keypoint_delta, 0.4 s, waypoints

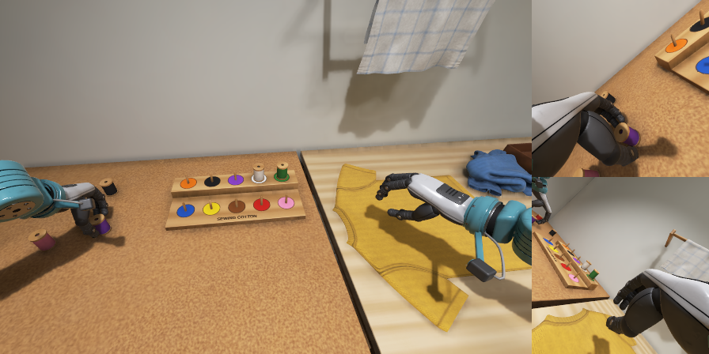R 260 363 344, -33 81 49, -46 -59 67, 24, tips 15 27 124, 21 66 125, 4 66 125. L -387 425 346, 0 100 0, 27 0 -96, 49, tips 15 -15 124, 21 -79 125, 4 -79 125. Base. Head 0 40. Camera 1260, 0 64 76, 100 0 0

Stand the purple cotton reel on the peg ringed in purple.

R500500500502502497498497503t500499500i500500500m500500500 L501506500499500504501500496t500497500i500502500m500502500 B500500500
